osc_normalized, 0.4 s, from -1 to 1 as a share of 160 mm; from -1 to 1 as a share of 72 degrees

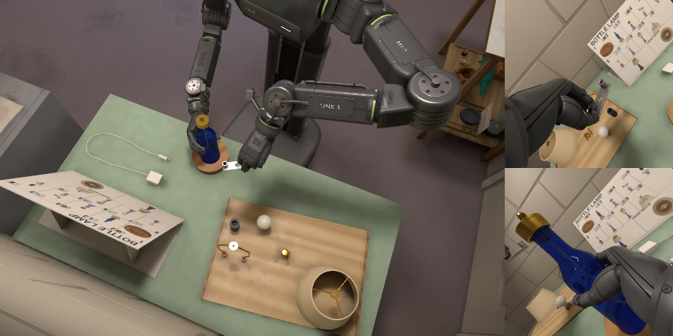R 434 -1 133, 24 97 -3, 97 -24 1, 47, tips 13 7 105, 18 67 105, 4 67 106, -10 69 103, -23 76 91. L 478 173 297, 1 -2 -100, -100 0 -1, 6, tips 13 -29 104, 20 -48 105, 5 -48 105, -8 -36 47, -18 -35 43. Base. Camera 789 371 1126, -33 -20 -92, -56 83 2

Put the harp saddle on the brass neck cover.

[0.001, -0.003, 0.000, 0.000, 0.000, 0.000, 0.20, 0.000, 0.000, 0.000, 0.000, 0.000, 0.000, 0.000, 0.000, 0.000, 0.000, 0.000, 0.000, 0.000, 0.000, 0.000, -0.178, -0.556, 0.043, -0.005, -0.002, -0.151, 1.00, 0.000, 0.000, 0.000, 0.000, 0.000, 0.000, 0.000, 0.000, 0.000, 0.000, 0.000, 0.000, 0.000, 0.000, 0.000, 0.000, 0.000, 0.000]
